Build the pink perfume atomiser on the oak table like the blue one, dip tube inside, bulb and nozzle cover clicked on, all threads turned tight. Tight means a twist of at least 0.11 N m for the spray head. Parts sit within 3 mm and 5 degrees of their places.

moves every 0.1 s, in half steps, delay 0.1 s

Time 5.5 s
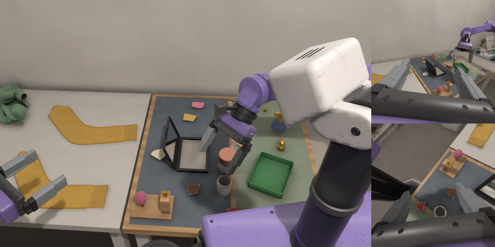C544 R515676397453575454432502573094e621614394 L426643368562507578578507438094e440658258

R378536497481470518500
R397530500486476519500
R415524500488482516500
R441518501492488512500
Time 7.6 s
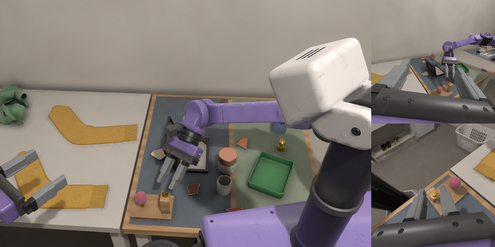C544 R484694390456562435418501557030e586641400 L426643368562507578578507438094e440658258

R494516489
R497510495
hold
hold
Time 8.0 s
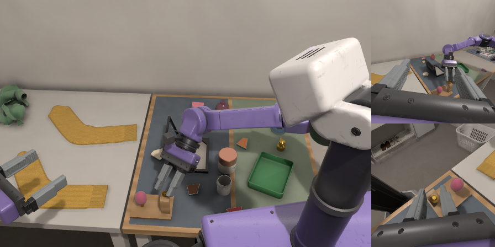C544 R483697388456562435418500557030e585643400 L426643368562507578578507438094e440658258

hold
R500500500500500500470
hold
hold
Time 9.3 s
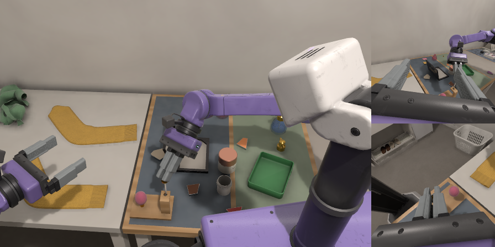C544 R484680389454563438420500560009e588635400 L434646383561509579579506439094e435657263

R586410551499552502500e645450507 L571524628493492502500
R600426558499560502500 L571522628493490502500
R606434564500564500500 L570524630492490503500
R608442565498568499500 L570524630492490503500
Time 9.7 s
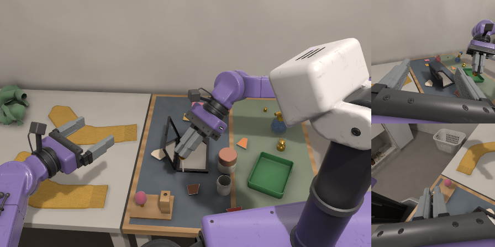C544 R497665397436562454441500581009e609625401 L446650404557513581581504442094e426653275

R608444565498570499500 L568524629492490503500
R607444569498570499500 L570524627493490502500
R607444575500570500500e612446420 L574526625493488502500
R605446584500568500500e592448419 L576532622493488502500
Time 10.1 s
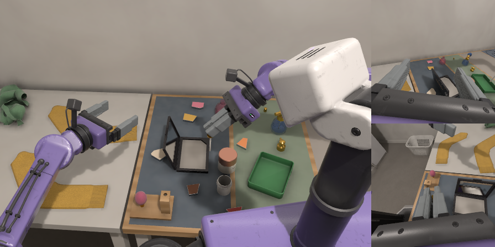C544 R515656408424562482478500597009e634617393 L457654426553518583584503445094e418649294

R595448586500564500500e571454424 L579534614493490502500
R567462572500548500500e540468448 L563528587496492502500
R535480554498532499500e514478472 L545520558497494500500
R511492539498518499500e496486489 L528516535497494500500
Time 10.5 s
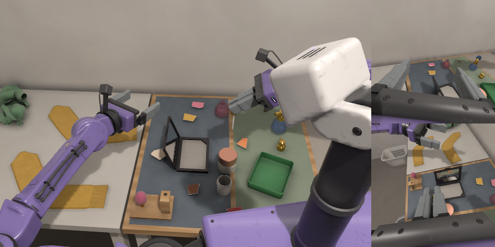C544 R530648421422562508511500599009e647610380 L469659443549522584586502449094e416649315

R499496531500512500500e491488498 L520512526
R499498528500510500500e490490499 L527512524e505482534
R501498530500512500500e490492502 L527512524e507458535
R502498528500512500500e489492501 L527512524497498500500e509434535
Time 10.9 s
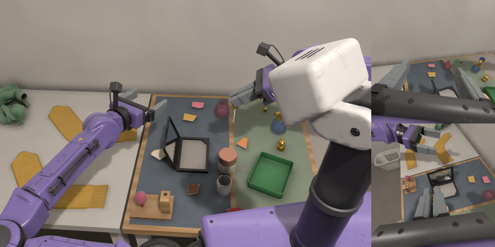C544 R530647427423562514519501598009e646607379 L473661448547523585587501451094e417648322

R500498527501510498500e492494501 L523512523e515420534
R498502527500510500500e487492502 L523516525496496502500e527398545
R496512529500512500500 L531526532e550376562
R495524530500512500500 L540534543496494505500e566372579
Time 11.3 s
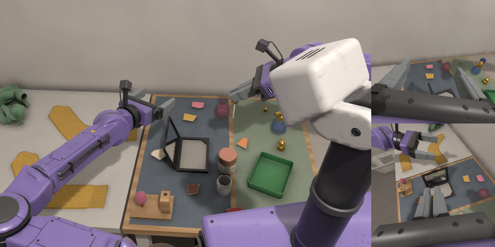C544 R530647431424562519525501597009e645606380 L479664452547524585587500452094e419637329

R495530527500510500500 L549542551496492505500e577396591
R496530520500508500500 L568552556493490505500e586426605
R496526510 L586564559492490503500e593456613
L602576557492490503500e601474618
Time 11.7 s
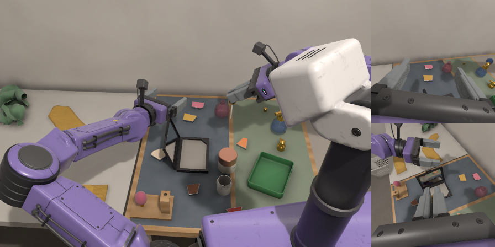C544 R529652436425562523530501595009e642606381 L488671460543527586589501455094e430619343

L610582554493490502500
L614584552493490502500
L614584549493492502500
R500500500 L609580545493494502500
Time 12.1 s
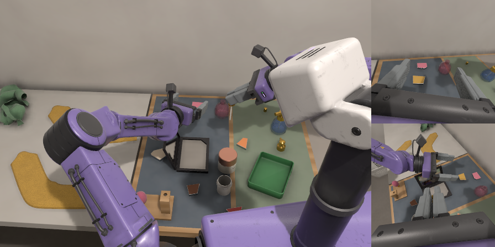C544 R529654436426562523531501595009e641605381 L505683470538531587592500460094e448616362

L602572541496494502500
L587562534e597534556
L571550528497496500500
L551536518
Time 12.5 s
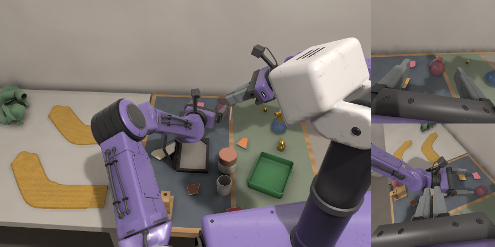C544 R529654436426562523531501595009e641606381 L519694476535533588593501463094e466620375

L533524511
L517512505
hold
hold
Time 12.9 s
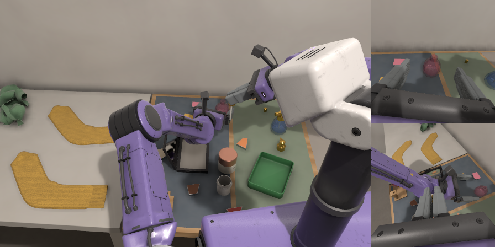C544 R529654436425562523531501595009e641606381 L526699479534534588593500464094e473624378

hold
L503506505500500500484
L505514512
L510524522
L513532530
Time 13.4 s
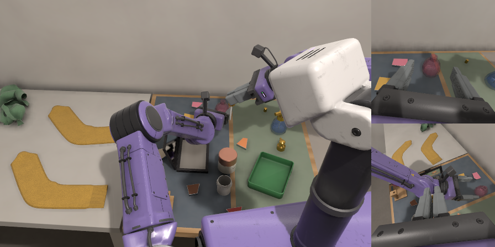C544 R529654436425562523531501595009e641606381 L527699480534534588593500464078e474625379

L515540537
L517542541
L517542541
L517540539
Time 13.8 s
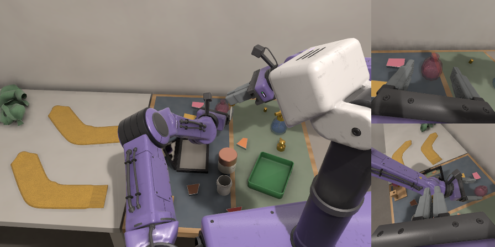C544 R529654436425562523531501595009e641606381 L529705486534534588593500464078e477633382

L514534533
L512528526
L507518519
L504512511e502526501
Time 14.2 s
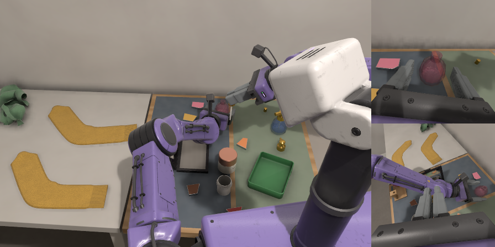C544 R529654436425562523531501595009e641606381 L532711492534534588593500464078e481643384

L502506507e497518500
Le497510500
hold
hold
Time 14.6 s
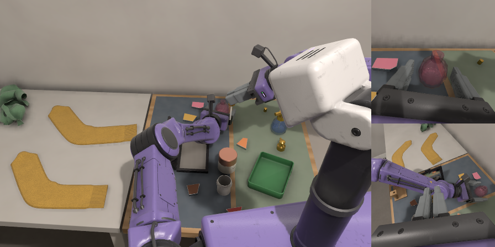C544 R529653436425562523531501595009e641606381 L532713493534534588593500464078e481647384

hold
L500500500500500500460
L498500499500500500460
L498500499500500500460
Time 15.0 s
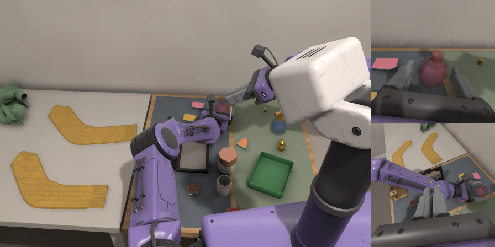C544 R529654436425562523531501595009e641605381 L532713493534534588593500464063e481647384

L498500499500500500490
L500496500500500500490
L500482497500500500490
L501464490500502500500
L501440472500506500500
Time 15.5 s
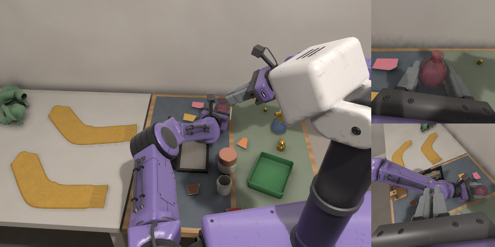C544 R529654436425562523531501595009e641605381 L532712493534534588593500464055e481646384

L499426449500512500500
L500424421500520500500
L500428397500526500500
L503440378501530498500
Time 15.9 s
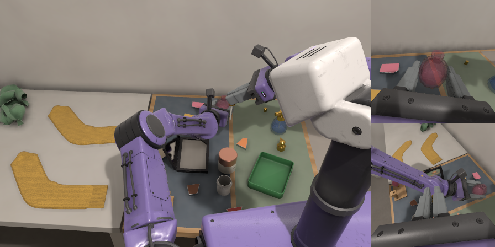C544 R529654436425562523531501595009e641606381 L532701484540534585590500457055e474634382

L503450369501532498500
L505460364501534498500e400466442
L505466364501532498500e405476438
L504472368501530498500e414484438
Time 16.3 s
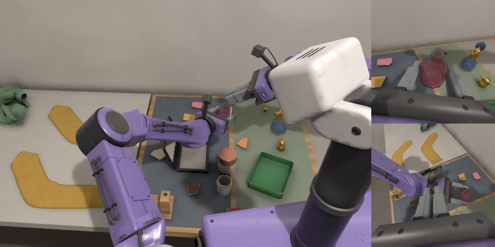C544 R529654436425562523531501595009e641606381 L532693463554534577582500442055e458625373

L503476378500526500500
L501480395500522500500
L501484413500516500500
L501488438501512498500
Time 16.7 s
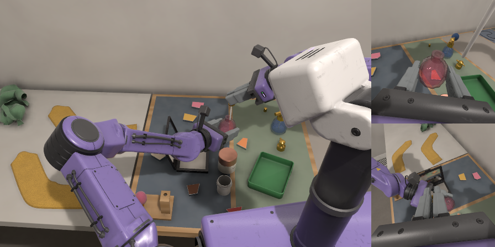C544 R529654436425562523531501595009e641606381 L532689444564534569573500432055e445622363

L501492459
hold
L501498490500502500500
hold
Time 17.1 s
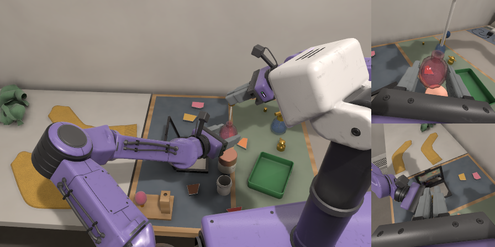C544 R529654436425562523531501595009e641606381 L532688437567533566570500429055e441622359

hold
hold
R500508500
R500518500
R500532500
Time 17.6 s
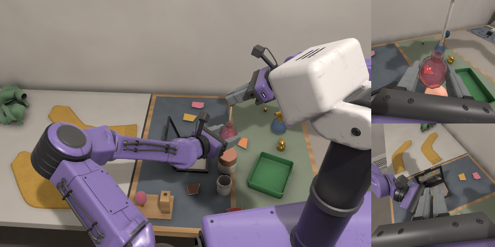C544 R529654436426562523531501595009e641606381 L532688437567533566570500428055e440622359

R500542500
R501550498
R500556500
R500556500
